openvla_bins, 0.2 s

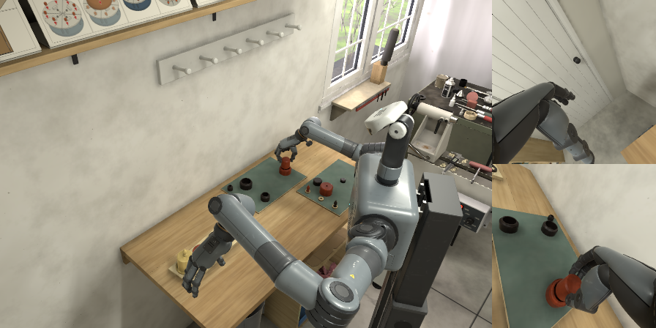R 193 -21 2040, -1 80 60, -99 -10 12, 33, tips 11 21 123, 26 71 124, 6 72 124, -14 43 56. L -112 301 1160, -2 80 61, 74 -40 54, 96, tips 17 13 122, 29 -106 123, 6 -107 125, -18 -107 121. Camera 2169, 2 -80 -60

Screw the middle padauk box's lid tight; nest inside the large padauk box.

128 132 131 128 128 129 50 128 128 128 128 128 128 128 128 128 128 128 128 128 128 128 128 128 128 255 128 128 128 128 128 128 128 128 128 128 128 128
